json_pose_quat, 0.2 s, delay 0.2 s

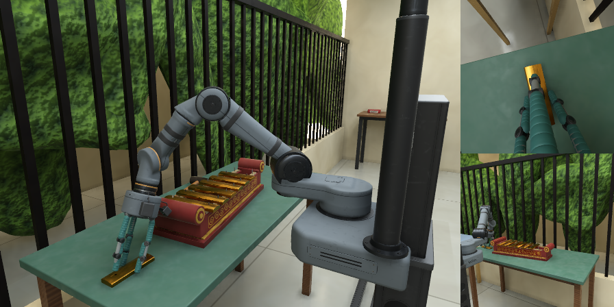R 554 354 25, 1 42 -91, 88 43 21, 52. Base. Camera -95 873 526, 50 -83 -24, -86 -51 -1
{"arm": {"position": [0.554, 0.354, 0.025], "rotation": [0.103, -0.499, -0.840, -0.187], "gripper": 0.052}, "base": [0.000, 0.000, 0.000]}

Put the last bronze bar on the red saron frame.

{"arm": {"position": [0.554, 0.350, 0.063], "rotation": [0.102, -0.503, -0.838, -0.186], "gripper": 0.040}}
